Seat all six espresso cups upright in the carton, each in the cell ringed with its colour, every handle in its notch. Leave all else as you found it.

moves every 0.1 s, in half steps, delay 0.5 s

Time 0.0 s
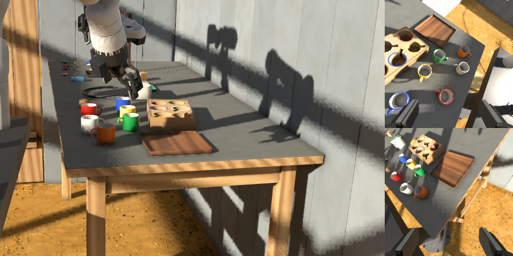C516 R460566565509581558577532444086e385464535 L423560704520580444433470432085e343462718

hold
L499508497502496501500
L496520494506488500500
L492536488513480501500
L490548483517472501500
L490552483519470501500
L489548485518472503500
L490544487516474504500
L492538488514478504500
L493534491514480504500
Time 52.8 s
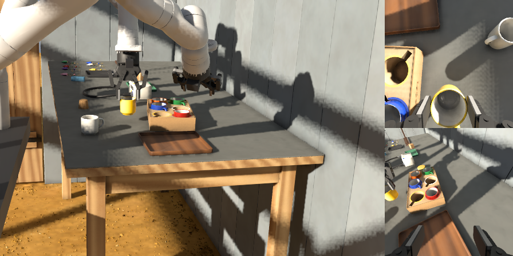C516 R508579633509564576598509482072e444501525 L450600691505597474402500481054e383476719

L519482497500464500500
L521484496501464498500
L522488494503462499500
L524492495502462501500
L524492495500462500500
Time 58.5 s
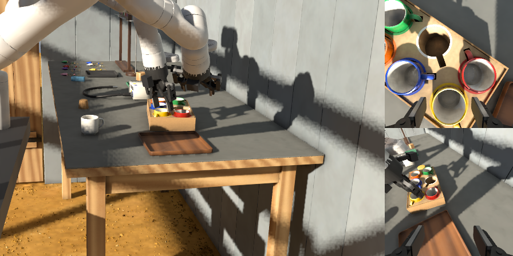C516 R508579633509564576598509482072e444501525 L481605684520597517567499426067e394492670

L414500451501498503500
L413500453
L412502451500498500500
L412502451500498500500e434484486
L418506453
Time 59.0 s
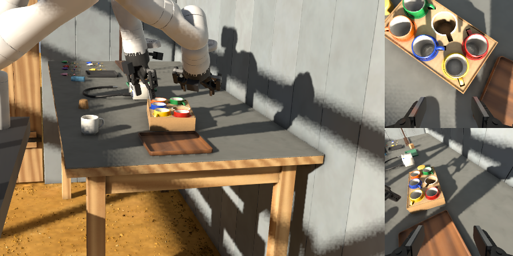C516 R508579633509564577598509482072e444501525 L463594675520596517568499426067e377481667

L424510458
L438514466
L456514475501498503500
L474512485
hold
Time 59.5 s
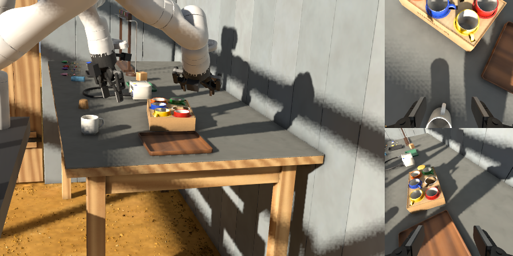C516 R508579633508564577598509482072e444501525 L441594662520597517569499427067e359475664

hold
hold
hold
L504516502500500500515
L507532505
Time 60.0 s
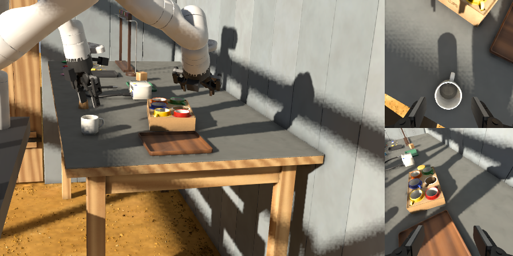C516 R508579633509564576598509482072e444501525 L424598653519597518570500428067e350474662

L505540509500500500500
L506536507
L503530503
L502520501
hold
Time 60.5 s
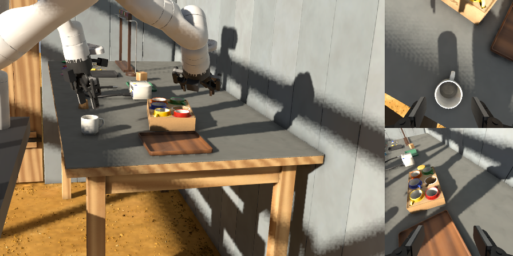C516 R508579633509564576598509482072e444501525 L424599653518597518570500428067e351474662

hold
hold
hold
L500500500500500500460
L500500500500500500460
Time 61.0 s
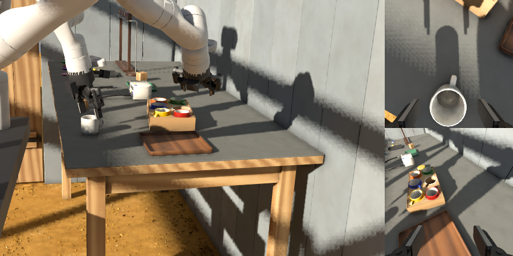C516 R508579633509564576598509482072e444501525 L425608654518597518570500428082e355478658

L500500500500500500460
hold
L500500500500500500464
hold
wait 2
L501496498
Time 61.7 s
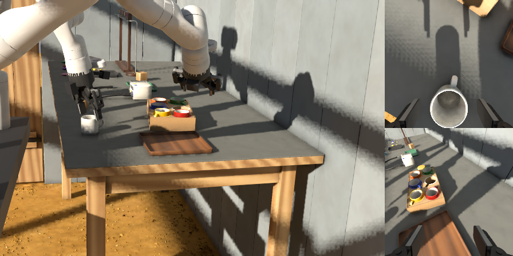C516 R508579633509564576598509482072e444501525 L425608654518597518570500428076e355478657

L500478500
L500456500500502500500
L500444500500514500500
L503442499500526500500
L509446504500534500500
L517454511500536500500
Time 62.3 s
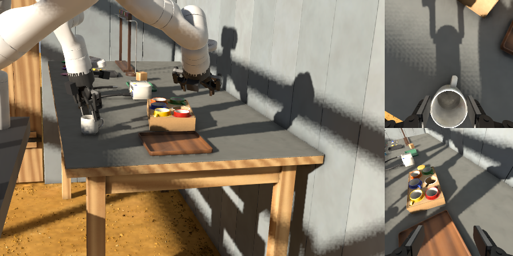C516 R508579633509564576598509482072e444501525 L425608654518597518570500428054e355478657

L525466519500536500500
L532474522500536500500
L537484526500536500500
L539492527498536499500e527492550
L538496529498538499500e535492558
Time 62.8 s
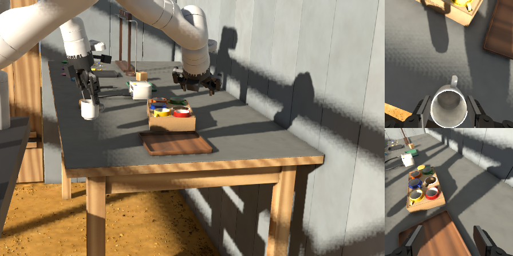C516 R508579633509564576598509482072e444501525 L426594655521597514556500417054e350471669

L540496529498538499500e533496555
L540498530498536499500e534498553
L540500530498536499500e535502551
L538500529500538500500e537504552
L538500529500538500500e538506555
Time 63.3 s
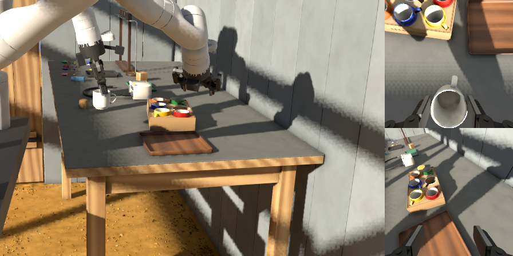C516 R508579633509564576598509482072e444501525 L435588661525597506523500403054e354468681

L540498530498536499500e539508557
L539500531497536501500e540512560
L538500529497536501500e541516563
L538500529498536499500e539518557
L538500529500534500500e537518548
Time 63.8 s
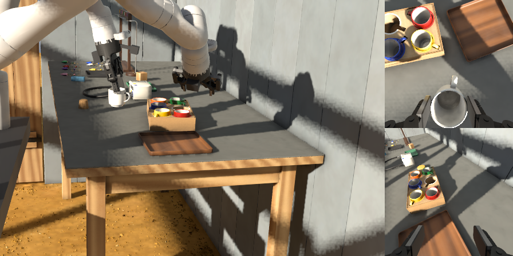C516 R508579633509564576598508482072e444501525 L446588669526597497487500401054e364468695

L537502531500534500500
L540500530500536500500
L538500529500536500500
L538500529499536502500
L539500531499536502500
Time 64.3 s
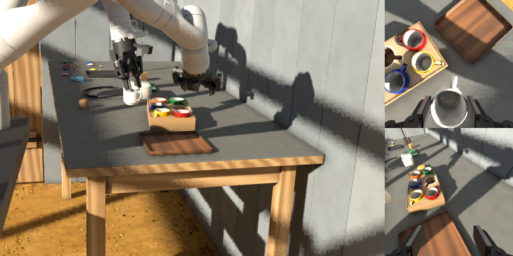C516 R508579633509564576598508482072e444501525 L457588677523597488453500412054e375471711

L540502530500538500500
L538502529498538499500
L538500529498536499500
L539500531500536500500
L539500527500536500500
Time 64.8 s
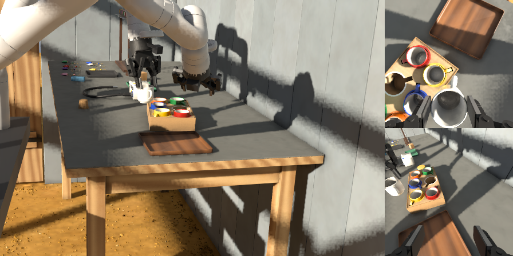C516 R508579633509564576598509482072e444501525 L467588684517597481426500433054e385478722

L538502529500536500500
L538502529500538500500
L540502530502538501500
L538506529502536501500
L537510526500536500500
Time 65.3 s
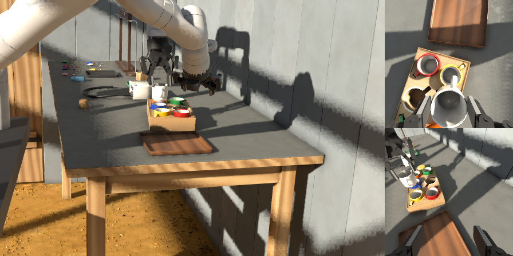C516 R508579633509564576598509482072e444501525 L478588693510597476407500464054e397488731

L531520524500534500500
L525526517500530500500
L514528508502524501500
L507526503502516501500
L503518499
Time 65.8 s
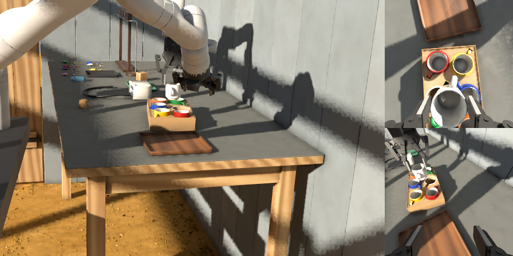C516 R508579633509564576598509482072e444501525 L489588701500597474400500499054e411504734

hold
hold
hold
L499506502
L499512502
